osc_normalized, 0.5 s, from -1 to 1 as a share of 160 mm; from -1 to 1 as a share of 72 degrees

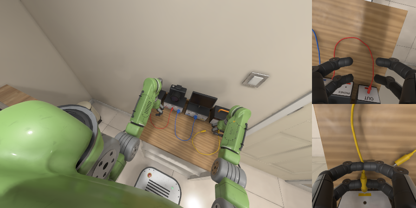R 553 -249 28, 0 -1 -100, -1 100 -1, 0, tips 19 -5 129, 18 5 129, -18 10 128, -18 -11 128. L 459 216 129, 0 0 -100, -18 98 0, 40, tips 19 28 131, 18 -28 131, -18 -28 131, -18 28 131. Base. Camera 102 31 747, 56 26 -79, 42 -91 0

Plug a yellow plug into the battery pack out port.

[0.108, 0.012, 0.002, 0.000, 0.003, -0.030, 1.00, 0.000, 0.000, 0.000, 0.000, 0.000, 0.000, 0.000, 0.000, 0.000, 0.000, 0.000, 0.000, 0.000, 0.000, 0.000, 0.000, 0.000, 0.000, 0.36, 0.000, 0.000, 0.000, 0.000, 0.000, 0.000, 0.000, 0.000, 0.000, 0.000, 0.000, 0.000, 0.000, 0.000, 0.000]
